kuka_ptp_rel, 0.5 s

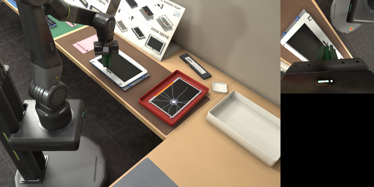R joints -55 11 112 0 58 137, 291 216 81, 0 -1 -100, -99 -15 0, 17. Torso joints 348. Base. Camera 370 -765 900, 7 69 -72, 100 -4 5

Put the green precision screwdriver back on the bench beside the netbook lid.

PTP_REL {A1 0.02, A2 -0.03, A3 0.01, A4 0.21, A5 -0.03, A6 26.26}
GRIP(0.0)
